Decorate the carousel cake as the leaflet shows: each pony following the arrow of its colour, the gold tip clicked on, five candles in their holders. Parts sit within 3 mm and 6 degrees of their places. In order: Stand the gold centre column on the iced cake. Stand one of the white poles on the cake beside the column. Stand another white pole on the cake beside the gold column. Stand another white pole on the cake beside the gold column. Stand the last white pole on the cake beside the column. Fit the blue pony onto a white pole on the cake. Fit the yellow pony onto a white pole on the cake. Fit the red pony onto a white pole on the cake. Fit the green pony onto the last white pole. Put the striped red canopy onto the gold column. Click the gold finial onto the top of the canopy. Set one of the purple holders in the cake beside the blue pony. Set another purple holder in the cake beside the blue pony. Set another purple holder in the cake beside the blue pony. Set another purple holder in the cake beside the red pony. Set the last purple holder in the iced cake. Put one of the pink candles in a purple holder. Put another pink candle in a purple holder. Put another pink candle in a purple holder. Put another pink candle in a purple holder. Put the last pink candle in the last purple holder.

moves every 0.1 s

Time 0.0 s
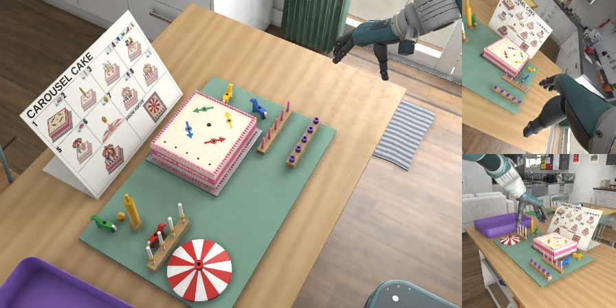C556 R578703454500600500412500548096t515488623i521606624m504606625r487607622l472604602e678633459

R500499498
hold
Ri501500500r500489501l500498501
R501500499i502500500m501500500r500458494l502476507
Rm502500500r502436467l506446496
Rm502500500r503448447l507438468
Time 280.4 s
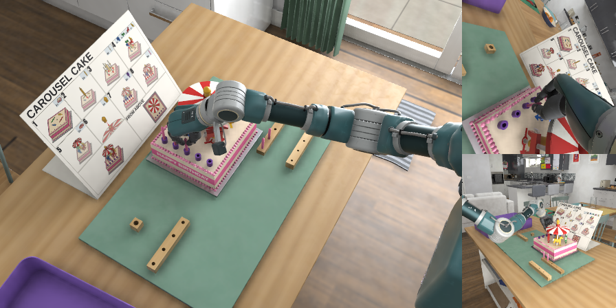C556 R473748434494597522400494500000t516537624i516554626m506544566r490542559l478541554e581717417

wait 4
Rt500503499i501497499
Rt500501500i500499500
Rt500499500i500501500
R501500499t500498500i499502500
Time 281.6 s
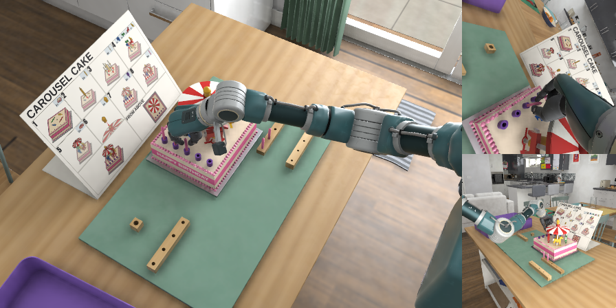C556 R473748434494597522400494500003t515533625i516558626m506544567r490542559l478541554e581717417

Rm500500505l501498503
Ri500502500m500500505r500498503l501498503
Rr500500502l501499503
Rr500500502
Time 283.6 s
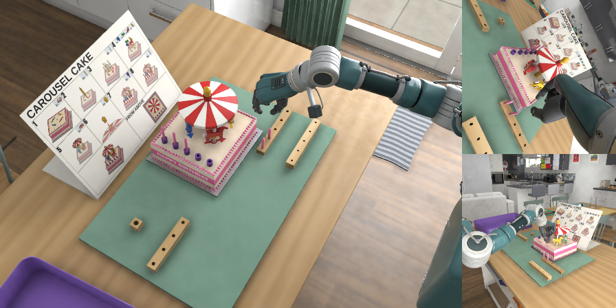C556 R526746456492598521400492500009t515530625i515564626m507544574r490540566l478539560e633714430

R509536502
R504528500
R502517499
R501507499
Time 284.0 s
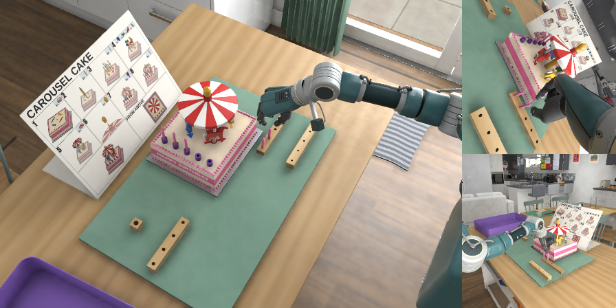C556 R528758457492598520400492500009t515530625i515564626m507544574r490540566l478539560e636717427

hold
hold
R500499498
R500505498
R500515498
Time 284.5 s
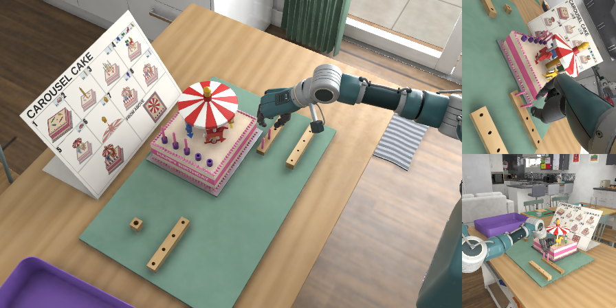C556 R528760457493598521400492500009t515530625i515564626m507544574r490540566l478539560e636717427

R500520499
R501519498
R501513498
R501507498
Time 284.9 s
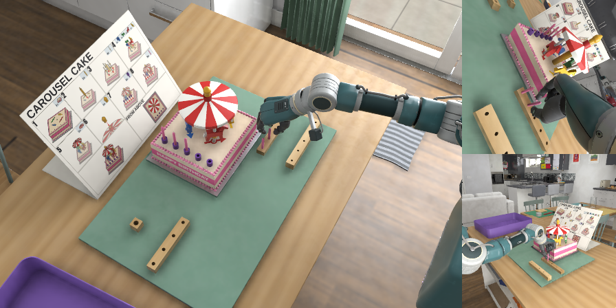C556 R529767457493598521400492500009t515530625i515564626m507544574r490540566l478539560e635719425

R500501499
hold
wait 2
Rt499504500i500496500
Rt499506500i500494500
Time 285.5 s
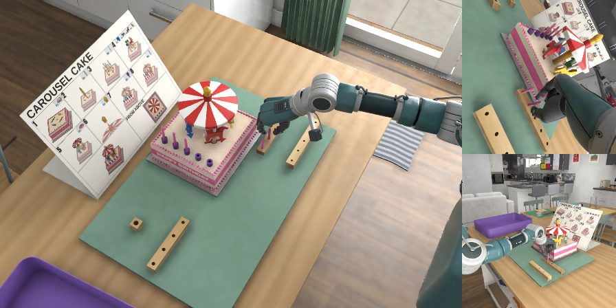C556 R528767457492598521400492500006t515532625i515562626m507544574r490540566l478539560e635720425

Ri501494500
Rt500506500i501493500
Rt501505500i501494500
Rt500505500i500493500
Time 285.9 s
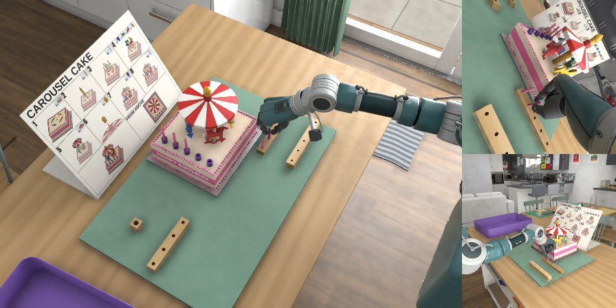C556 R528767457492598521400492500000t515537625i516556627m507544574r490540566l478539560e635720425

Rt501503498i501495498
Rt501506497i501492497m500500498r500500497l501500498
Rt501508497i501495498m500500497
Rt501508497m500500497r500500497l501500497
Rt501508498m500500497r500500497
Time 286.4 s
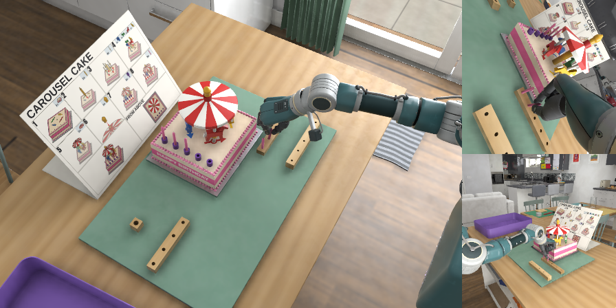C556 R528767457492598521400492500000t515535625i517552626m507544571r490540563l479539557e635720425

Rm500500497l500500498
hold
R501497499m500500497r500501498l500501498
R500486499
R500472499
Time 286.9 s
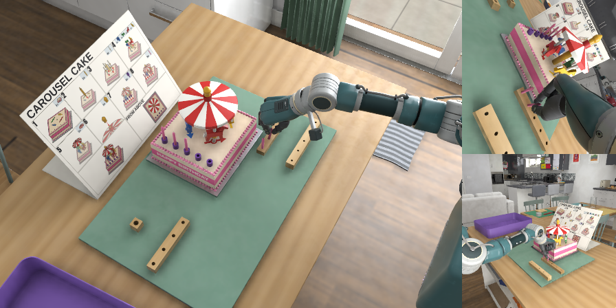C556 R528765457493598520400492500000t515535625i517552626m507544567r490541560l478540554e635719426

R499456499
R498448497
R492444495
R486446492
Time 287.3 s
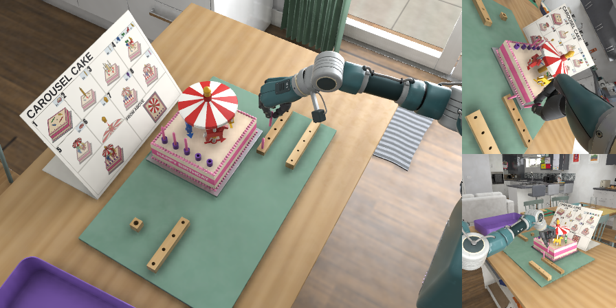C556 R527746456492597521400492500000t515535625i517552626m507544566r490541560l478540554e634713431

R477451487
R469457482
R462467477
R457475475
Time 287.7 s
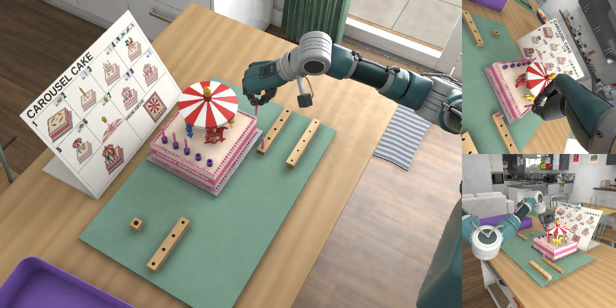C556 R516728450493598521400492500000t515535625i517552626m507544566r490541560l478540554e620711434

R453483473
R452488472
R453496471
R455504473
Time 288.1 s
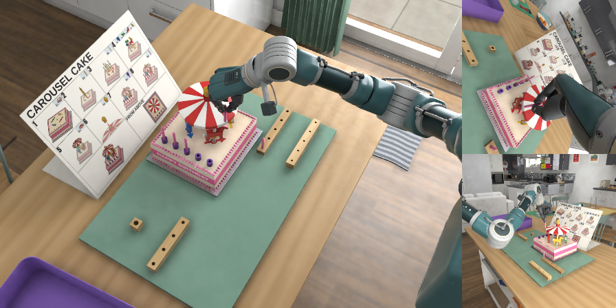C556 R496723439493598520400493500000t515535625i517552626m507544566r490541560l478540554e598712430

R461516476
R468527481
R479536486501500500500
R488538491
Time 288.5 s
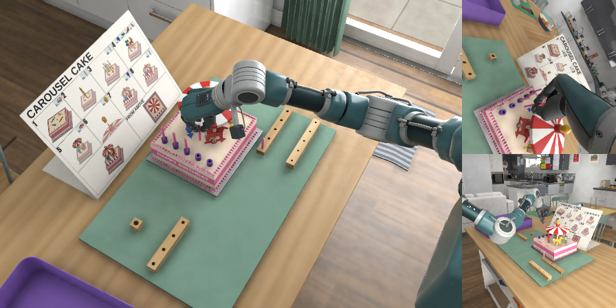C556 R482733431493598521400493500000t515535625i517552626m507544566r490541560l478540554e587715423

R496533495t502509498i500499499r500501499l500500499
R499523498
R500513498
hold
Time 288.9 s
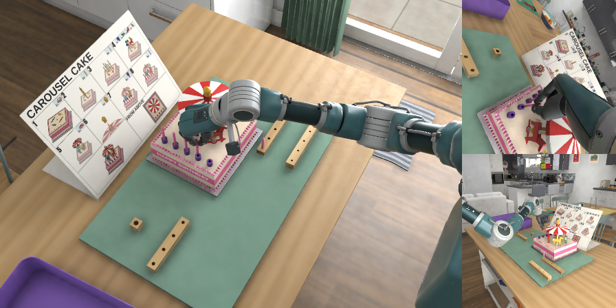C556 R481744430493598521400493500000t515535625i517552626m507544566r490542559l478540553e588718420

hold
hold
hold
R500500498500500499500
R500502497
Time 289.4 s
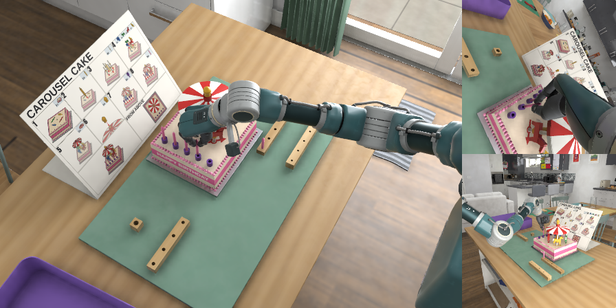C556 R480744430494598521400494500000t515535625i516552626m507544566r490542559l478540553e588718420

R500502497500500499500
R500502498
R500502499
hold
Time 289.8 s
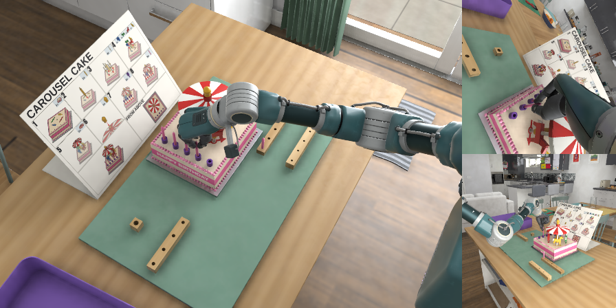C556 R480745429495598521400494500000t515535625i516552626m507544566r490542559l478540553e587718420

R501501499
R501501499
R501502499
R500502499
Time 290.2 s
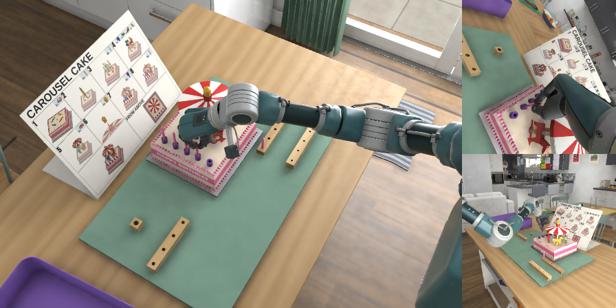C556 R480746429495598521400494500000t515535625i516552626m507544566r490542559l478540553e588719420

R500502499
R500502498
R501502498
R501502498
